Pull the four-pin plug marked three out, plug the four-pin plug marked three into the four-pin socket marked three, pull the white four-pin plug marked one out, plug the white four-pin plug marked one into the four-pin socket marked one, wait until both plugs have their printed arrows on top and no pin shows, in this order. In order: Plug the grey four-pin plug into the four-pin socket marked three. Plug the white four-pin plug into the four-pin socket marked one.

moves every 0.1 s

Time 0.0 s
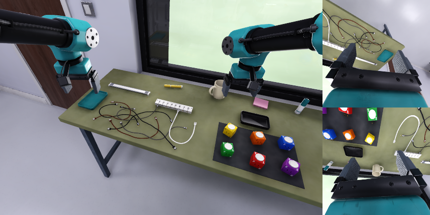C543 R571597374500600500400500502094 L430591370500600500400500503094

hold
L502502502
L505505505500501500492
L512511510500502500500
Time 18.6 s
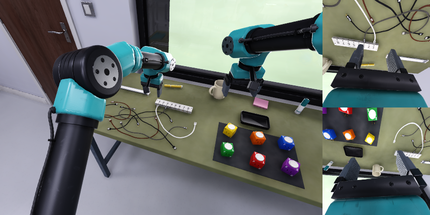C543 R571597374500600500400500502094 L489633417502600504407500536060

hold
hold
hold
hold
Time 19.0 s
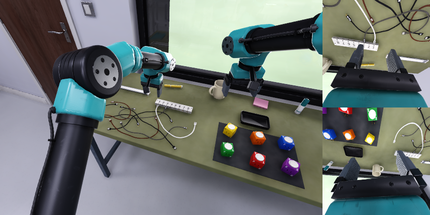C543 R571597374500600500400500502094 L489633417502600504407500536060

done
